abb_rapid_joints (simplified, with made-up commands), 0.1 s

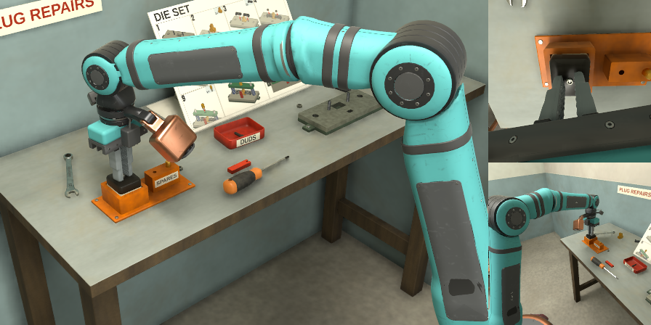R joints -33 14 91 0 74 -167, 680 398 76, 0 1 -100, 34 -94 -1, 15. Base. Camera -375 789 801, 71 -46 -54, -54 -84 0
MoveAbsJ [-32.6,14.3,91.0,0.5,74.3,-167.2], v10, fine, tool0;
g_MoveTo 14.5;
Set_base [0.0,0.0,0.0];

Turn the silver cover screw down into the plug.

MoveAbsJ [-32.9,14.4,90.8,-0.2,74.7,-167.2], v30, fine, tool0;
g_MoveTo 0.0;
Set_base [0.0,0.1,0.0];
